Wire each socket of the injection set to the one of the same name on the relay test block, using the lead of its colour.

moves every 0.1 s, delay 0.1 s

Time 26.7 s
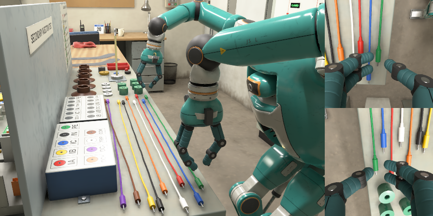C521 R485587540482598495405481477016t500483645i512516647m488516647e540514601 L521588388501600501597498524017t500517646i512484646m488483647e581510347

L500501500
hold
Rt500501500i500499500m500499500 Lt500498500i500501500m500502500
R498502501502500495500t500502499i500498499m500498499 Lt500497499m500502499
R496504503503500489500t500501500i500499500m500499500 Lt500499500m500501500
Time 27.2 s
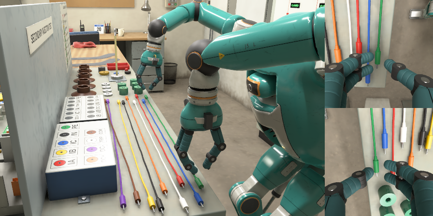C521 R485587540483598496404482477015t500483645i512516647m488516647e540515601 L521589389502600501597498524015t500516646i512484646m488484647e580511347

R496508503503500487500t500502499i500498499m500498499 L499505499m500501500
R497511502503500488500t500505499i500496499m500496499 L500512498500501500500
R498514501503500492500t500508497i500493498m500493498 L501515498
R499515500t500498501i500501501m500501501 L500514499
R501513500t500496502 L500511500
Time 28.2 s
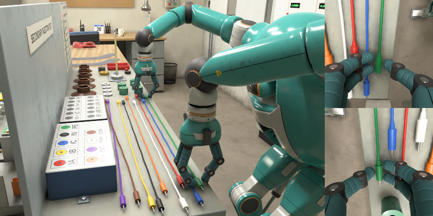C521 R483597542502600501403502476012t500485646i512514647m488514647e530517594 L521597388502600501597498523014t500516646i512485646m488485646e578514347

R500503500 L500503500
hold
Rm500501500
Li500501501
Rt500499500 L501502500499500500500
Ri500502501m500502501 L503501500497500507500m500499501
L506500501495500518500
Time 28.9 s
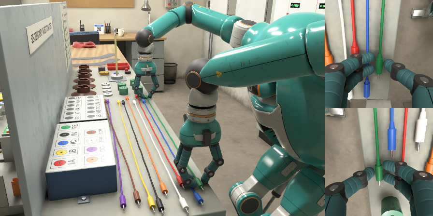C521 R483598542501600501403501476012t500485646i512514646m488514646e530517594 L521598388501600500597499523013t500516646i512485647m488486646e578514347

L508500502496500517500
L509500502
L504502501502500494500
R500503500 L497503499504500482500e478497507
Rm500502501 L495504499504500482500t500503501i500500499m500501499
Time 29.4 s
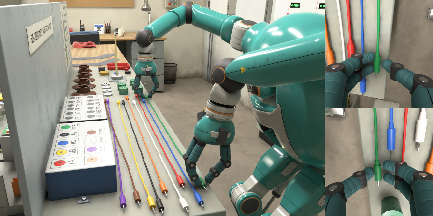C521 R483598542501600501403501476013t500484646i512514646m488514646e530517594 L524597389486599497596515523012t500514645i512486647m488485647e586514345

Ri500503501 L497504500
Rt500501500m500503501 L500504500501500498500
Lt500502501i500498501
Lm500500501
Ri500503501 Li500498501
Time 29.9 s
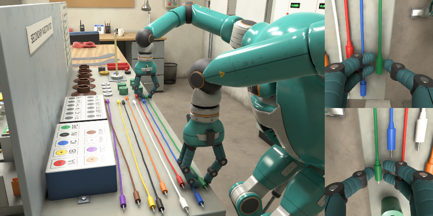C521 R483598542501600501403501476013t500484646i512514646m488514646e530517594 L523598388501600500597499523012t500515645i512486646m488486646e579514347

Rt500502500i500501501m500501501 Lt500500501i500499501
Rt500505500i500496501m500496501 Lt500496500i500504500m500504500
Rt500505500i500496500m500496500 Lt500495500
Rt500505500i500495500m500495500 Lt500495500i500505500m500505500
Rt500502499i500498499m500498499 Lt500499500i500499500m500501500
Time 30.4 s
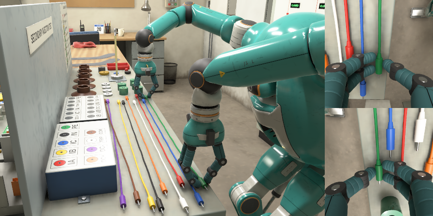C521 R483597541501600501403501476008t500487646i512513647m488513647e530517594 L523598388502600501597498523009t500514646i512488646m488488646e579514347

Rt500505498i500497499m500496499 Lt500497498i500502499m500502499
Lt500495498i500503499
R501501500 L500502500m500502499
R501499500m500497499 L500499500
R501496499 L500495500
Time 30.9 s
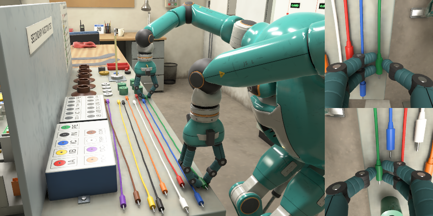C521 R483597541501600501403501476007t500488646i512512647m488512647e530517594 L523598388502600501597498524007t500513645i512489646m488489646e579514347

R500492499 L500492501t500497499
R500493500 L500494501
hold
hold
R499496494500500503500 L496494502499500503500
